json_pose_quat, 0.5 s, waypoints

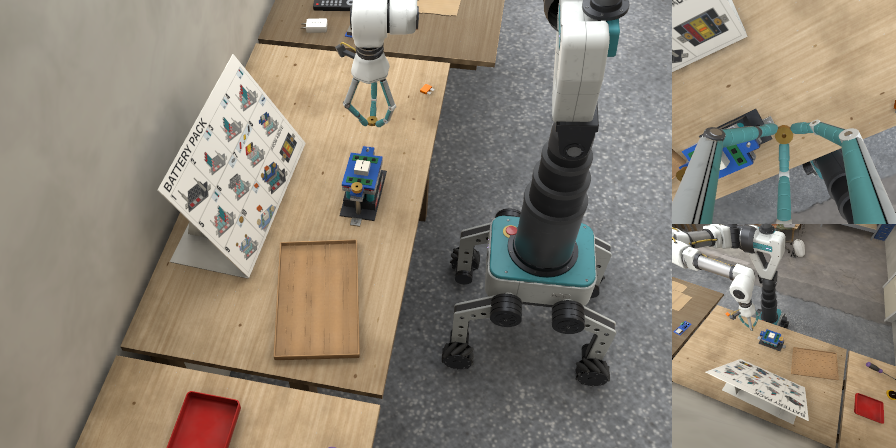R 475 57 920, 0 0 -100, -85 -52 0, 21, tips 0 -16 199, 15 9 199, -15 9 199. Base. Camera 269 1323 2176, 15 -60 -79, -98 -17 -6
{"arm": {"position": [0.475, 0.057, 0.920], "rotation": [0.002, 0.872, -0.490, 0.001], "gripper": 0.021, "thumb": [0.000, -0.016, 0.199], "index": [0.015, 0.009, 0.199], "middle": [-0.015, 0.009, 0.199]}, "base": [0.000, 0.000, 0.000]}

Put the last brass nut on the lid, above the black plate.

{"arm": {"position": [0.477, 0.124, 0.950], "rotation": [-0.001, 0.995, -0.097, 0.003], "gripper": 0.006, "thumb": [0.000, -0.011, 0.198], "index": [0.008, 0.004, 0.197], "middle": [-0.008, 0.004, 0.197]}}
